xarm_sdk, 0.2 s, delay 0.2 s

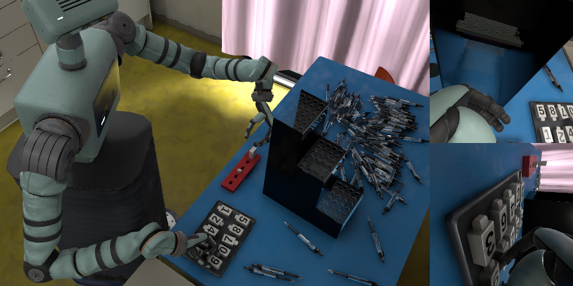R 429 -289 19, 61 -33 -72, 48 88 0, 15, tips 12 20 105, 12 58 105, 5 36 62. L 507 30 170, -53 -67 -51, -81 23 54, 25, tips 13 -21 105, 18 -58 105, 4 -58 105. Base. Camera 506 -769 1081, -9 64 -76, 99 13 -1
right.set_servo_cartesian([429.0, -289.1, 19.0, 179.6, 44.1, 151.1])
right.set_gripper_position(154)
right.move_thumb(12.4, 19.9, 104.6)
right.move_index(12.5, 58.0, 105.2)
right.move_middle(5.0, 36.3, 62.3)
left.set_servo_cartesian([506.6, 29.5, 170.1, 133.4, -41.6, -70.6])
left.set_gripper_position(259)
left.move_thumb(12.8, -20.6, 104.6)
left.move_index(17.7, -57.8, 105.3)
left.move_middle(3.5, -57.7, 105.3)
base.move(0.0, 0.0, 0.0)

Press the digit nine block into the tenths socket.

right.set_servo_cartesian([428.9, -289.9, 16.7, 179.9, 44.0, 151.3])
right.set_gripper_position(93)
right.move_thumb(12.4, 24.9, 104.6)
right.move_index(12.1, 54.1, 105.2)
right.move_middle(4.9, 36.3, 61.7)
left.set_servo_cartesian([506.4, 29.4, 169.5, 133.3, -41.4, -70.5])
left.set_gripper_position(262)
left.move_thumb(12.3, -20.3, 105.0)
left.move_index(17.7, -58.0, 105.3)
left.move_middle(3.5, -57.8, 105.4)
base.move(0.0, -0.1, 0.0)
